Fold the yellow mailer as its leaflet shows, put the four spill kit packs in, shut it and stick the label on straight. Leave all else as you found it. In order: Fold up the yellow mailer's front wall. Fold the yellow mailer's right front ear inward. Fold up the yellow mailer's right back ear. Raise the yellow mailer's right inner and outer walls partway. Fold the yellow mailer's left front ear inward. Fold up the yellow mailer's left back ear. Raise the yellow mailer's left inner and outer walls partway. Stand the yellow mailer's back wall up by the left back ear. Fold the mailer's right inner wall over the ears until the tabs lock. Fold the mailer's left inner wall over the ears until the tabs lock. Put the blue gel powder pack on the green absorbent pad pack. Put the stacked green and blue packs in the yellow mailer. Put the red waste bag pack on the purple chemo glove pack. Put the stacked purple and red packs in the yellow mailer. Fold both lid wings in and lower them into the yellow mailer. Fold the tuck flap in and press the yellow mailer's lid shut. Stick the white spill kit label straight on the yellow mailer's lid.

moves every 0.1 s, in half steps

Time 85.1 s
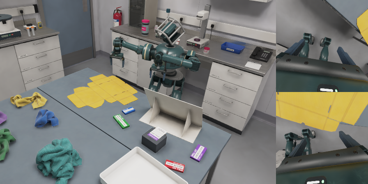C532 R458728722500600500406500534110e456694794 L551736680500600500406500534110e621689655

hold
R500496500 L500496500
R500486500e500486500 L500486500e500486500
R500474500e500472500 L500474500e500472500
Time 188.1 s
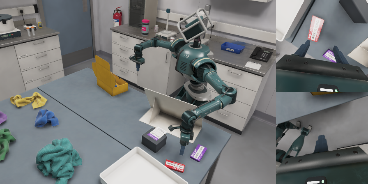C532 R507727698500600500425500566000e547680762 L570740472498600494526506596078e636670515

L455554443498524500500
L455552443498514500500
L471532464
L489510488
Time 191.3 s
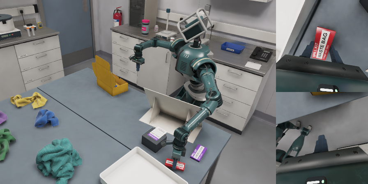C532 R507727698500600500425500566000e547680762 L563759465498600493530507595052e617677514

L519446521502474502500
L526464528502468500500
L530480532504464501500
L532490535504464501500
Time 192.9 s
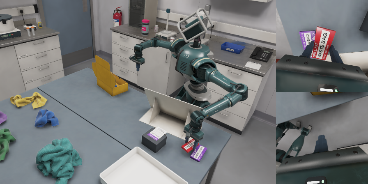C532 R507727698500600500425500566000e547680762 L590751493500600499438500578052e655668521

L500500500
hold
L504498499502498500500
L525500495502488500500
L548500490500478500500
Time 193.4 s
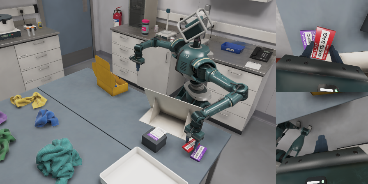C532 R507727698500600500425500566000e547680762 L592751493500600500435500576052e656668522

L558504488500474500500
L556510487500474500500
L540532491500478500500
L523550495500484500500e498510498
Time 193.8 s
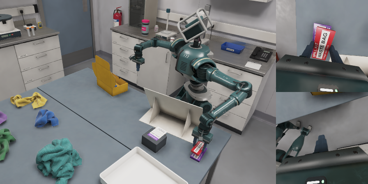C532 R507727698500600500425500566000e547680762 L603754490500600500422500562052e662666525

L510542497e493512495
L502522498500498500524e493506495
L500508502e494498497
Le496500497
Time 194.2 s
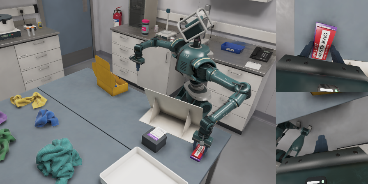C532 R507727698500600500425500566000e547679762 L605760490500600500420500559063e660667524

L500502500
L500500500
hold
hold
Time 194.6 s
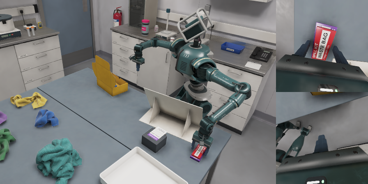C532 R507727698500600500425500566000e547679762 L605760490500600500420500559076e661668524

L500506500491500507500
L500510498480500513500
L502512500476500517500
L502512500477500517500
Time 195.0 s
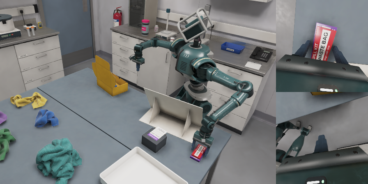C532 R507727698500600500425500566000e547679762 L605763490490599486420500559076e665666527

L500506500486500510500
L500502500495500503500
hold
L500500500500500500497
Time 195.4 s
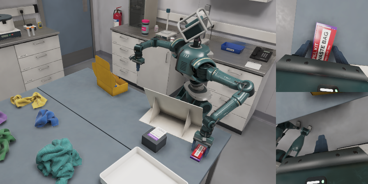C532 R507727698500600500425500566000e547679762 L605763490487598482420500559074e667666528

hold
L500500500500500500497
hold
L500500500500500500497
